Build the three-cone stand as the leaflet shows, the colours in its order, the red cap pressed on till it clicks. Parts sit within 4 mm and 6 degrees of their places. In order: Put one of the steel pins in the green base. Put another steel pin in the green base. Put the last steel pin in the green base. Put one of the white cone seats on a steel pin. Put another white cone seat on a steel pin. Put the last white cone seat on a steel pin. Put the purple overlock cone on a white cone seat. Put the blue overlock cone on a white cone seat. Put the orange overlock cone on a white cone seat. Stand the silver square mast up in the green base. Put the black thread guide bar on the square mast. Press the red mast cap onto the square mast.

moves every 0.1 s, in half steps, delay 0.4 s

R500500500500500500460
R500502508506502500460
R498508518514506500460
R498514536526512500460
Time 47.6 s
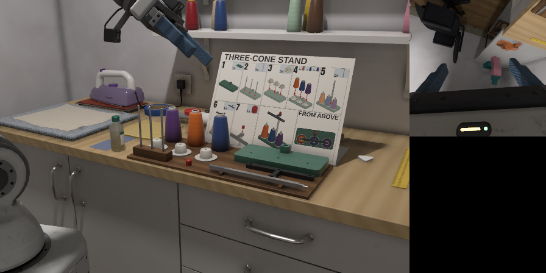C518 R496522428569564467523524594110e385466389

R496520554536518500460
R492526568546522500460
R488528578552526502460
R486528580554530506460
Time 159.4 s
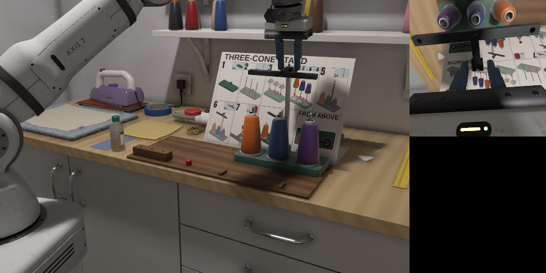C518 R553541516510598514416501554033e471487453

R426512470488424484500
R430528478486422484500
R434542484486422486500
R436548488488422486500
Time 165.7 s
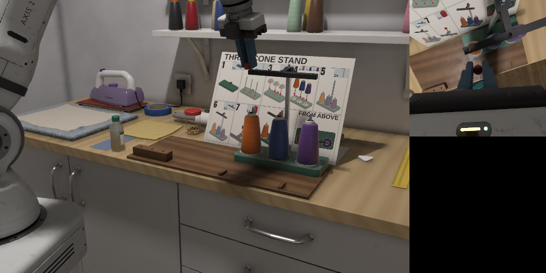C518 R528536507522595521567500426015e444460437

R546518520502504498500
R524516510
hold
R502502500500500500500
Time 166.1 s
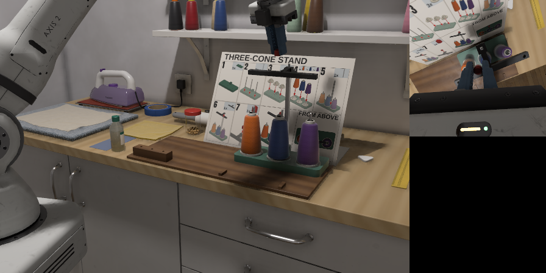C518 R548531513524595519563500422015e459472446

hold
hold
hold
R498500502
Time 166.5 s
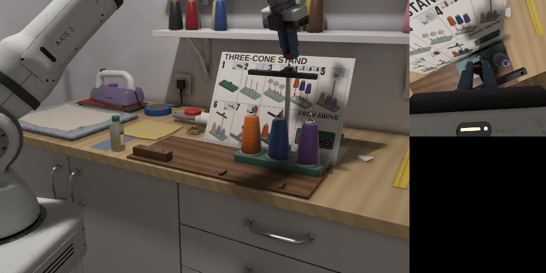C518 R554534516525595519561500421015e465478450

R498504502
R500508500
R500510500
R500510498
R498510500
R500510500
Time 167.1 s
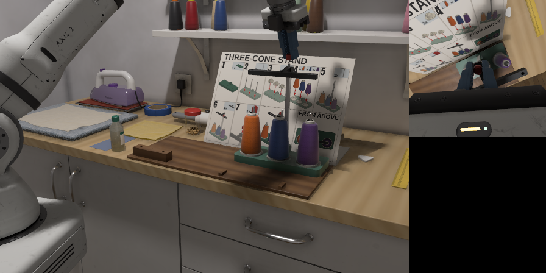C518 R554535516524595519561500421015e465478450

R500510500
R500508500
R500506500
R500506500
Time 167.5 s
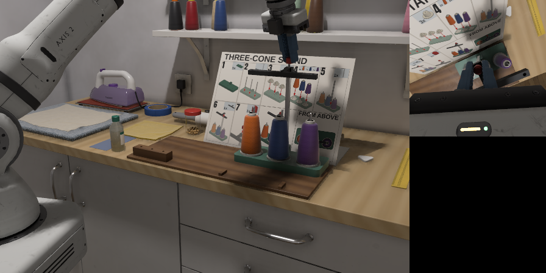C518 R554537516524595519561500421015e465478450

R500508498
R500510498
R500512500
R500514500
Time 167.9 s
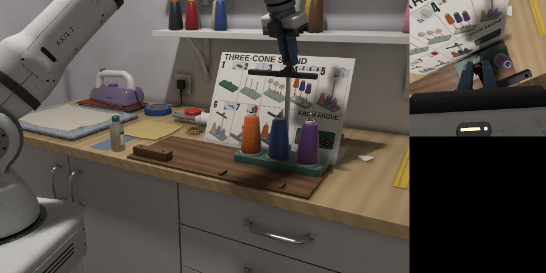C518 R554538516524595519561500421015e465479450

R502516500
R502518500
hold
R502502502500500500500
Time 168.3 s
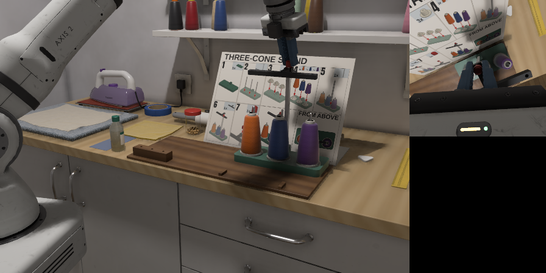C518 R554539516525595520561500421015e465478450

R500502502498500502500
R500502500
hold
hold
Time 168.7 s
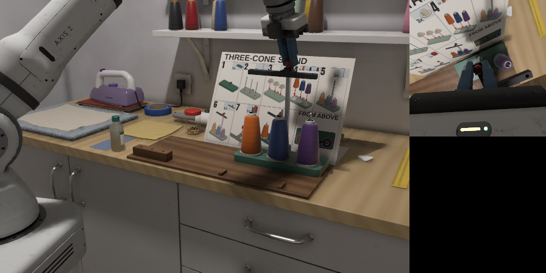C518 R554539516525595520561500421015e465478449

hold
R500500500
R500496500
R502494502
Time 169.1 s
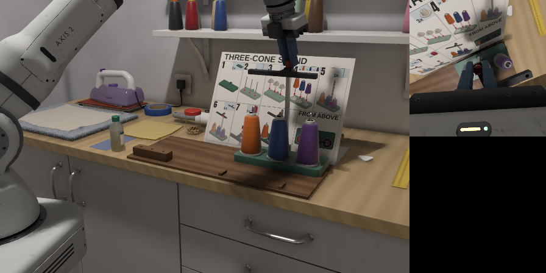C518 R554539516525595519561500421015e465478450

R502494502
R504496504
R504498508
R504500508
R504502506
R502502504
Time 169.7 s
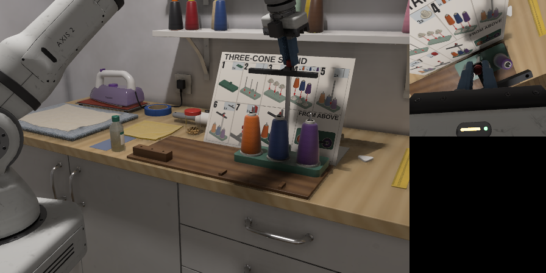C518 R555538517524595519561500421015e465479450

R500504502
R498504498
R498504496
R498502494
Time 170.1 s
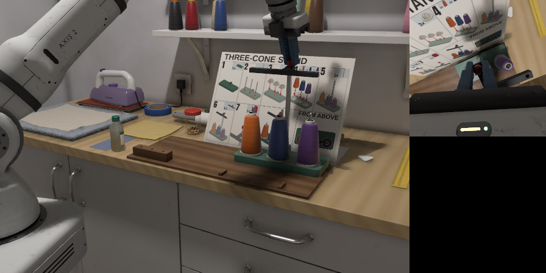C518 R555539518524595519561500421015e466481451

R498502494
hold
hold
hold
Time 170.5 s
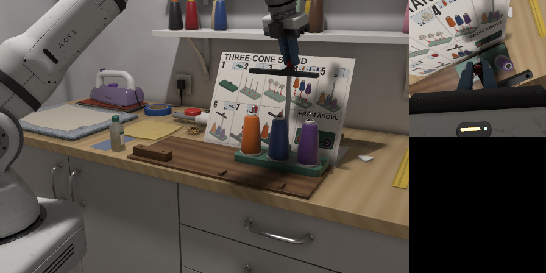C518 R555539518525595519561500421015e466480451

R500502500498500500516
hold
hold
hold
R496490498
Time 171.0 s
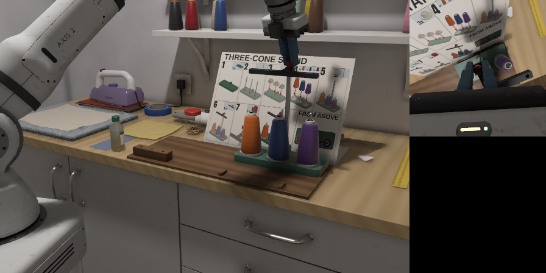C518 R555539517525595519561500421015e465479450

R494478494
R486462486500500500529
R478446474
R468434462
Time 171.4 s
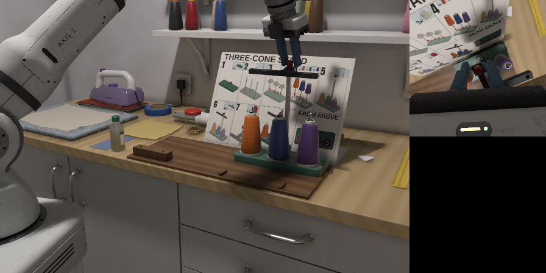C518 R555539517525595519561499421031e465480451

R462430454
R462432452
R464438454
R470450464500500502500
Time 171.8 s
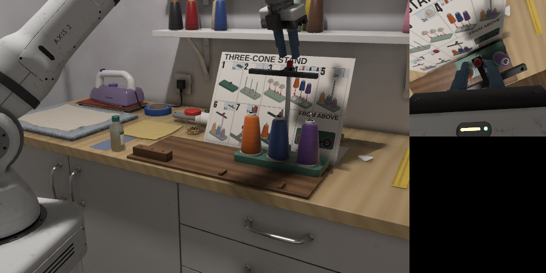C518 R552532515525595519561499421034e462476448

R478464474
R488480484
hold
hold
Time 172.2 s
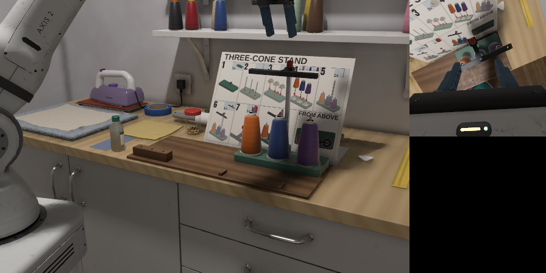C518 R545520506525595519561500421060e454466440

hold
hold
hold
hold
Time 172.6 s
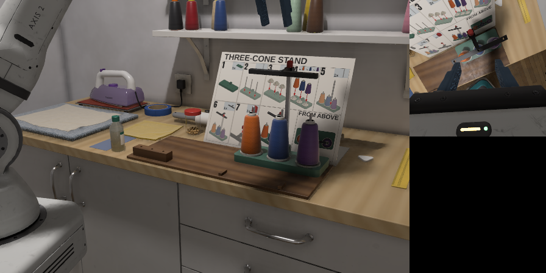C518 R541513501524595519561500421060e450463437

hold
hold
hold
hold
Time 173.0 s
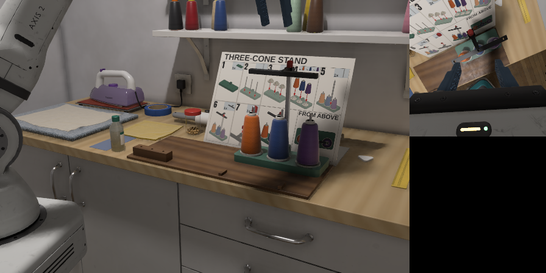C518 R541513501524595519561500421060e451463437

hold
hold
hold
hold
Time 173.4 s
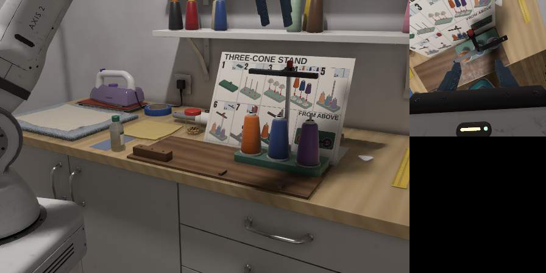C518 R542513501524595519561500421060e451463437

done
